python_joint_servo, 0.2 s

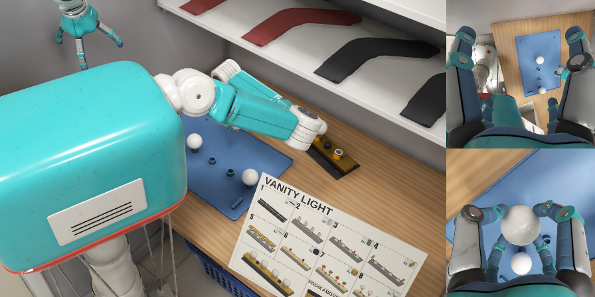R joints -30 55 13 126 45 -94 -105, 204 -531 117, 2 -19 -98, -48 86 -18, 45, tips 0 -29 123, 29 0 123, 0 29 123, -30 0 122. L joints 153 20 -95 94 133 -59 -117, 272 -140 510, 32 -19 -93, 78 -50 37, 126, tips 0 73 123, 73 0 123, 0 -73 123, -73 0 123. Torso joints 606. Base. Camera -698 70 1157, 58 -36 -73, -51 -86 2
right.servo_j([-0.522, 0.966, 0.229, 2.203, 0.794, -1.637, -1.839])
right.gripper.move(0.045)
right.move_thumb(0.000, -0.029, 0.123)
right.move_index(0.029, 0.000, 0.123)
right.move_middle(0.000, 0.029, 0.123)
right.move_ring(-0.030, 0.000, 0.122)
left.servo_j([2.677, 0.355, -1.649, 1.643, 2.324, -1.032, -2.045])
left.gripper.move(0.126)
left.move_thumb(0.000, 0.073, 0.123)
left.move_index(0.073, 0.000, 0.123)
left.move_middle(0.000, -0.073, 0.123)
left.move_ring(-0.073, 0.000, 0.123)
torso.move(0.606)
base.move(0.000, 0.000, 0.000)

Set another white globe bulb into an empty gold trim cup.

right.servo_j([-0.518, 0.957, 0.283, 2.141, 0.794, -1.644, -1.772])
right.gripper.move(0.031)
right.move_thumb(0.000, -0.018, 0.118)
right.move_index(0.013, 0.000, 0.117)
right.move_middle(0.000, 0.012, 0.117)
right.move_ring(-0.015, 0.000, 0.117)
